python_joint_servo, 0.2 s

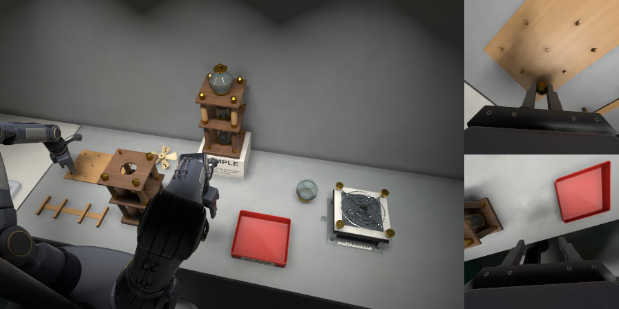R joints 15 3 14 124 -26 55 26, 328 -258 1051, 0 0 -100, -21 -98 0, 70. L joints 23 54 -4 75 -21 45 -57, 529 415 842, 0 0 -100, -71 -70 0, 21. Torso joints 586. Base. Camera -116 -468 1887, 63 15 -77, 21 -98 -2
right.servo_j([0.259, 0.050, 0.241, 2.170, -0.447, 0.962, 0.459])
right.gripper.move(0.070)
left.servo_j([0.404, 0.937, -0.075, 1.303, -0.370, 0.778, -0.989])
left.gripper.move(0.021)
torso.move(0.586)
base.move(0.000, 0.000, 0.000)

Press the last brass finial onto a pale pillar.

left.servo_j([0.368, 0.834, -0.072, 1.345, -0.361, 0.849, -0.974])
left.gripper.move(0.000)
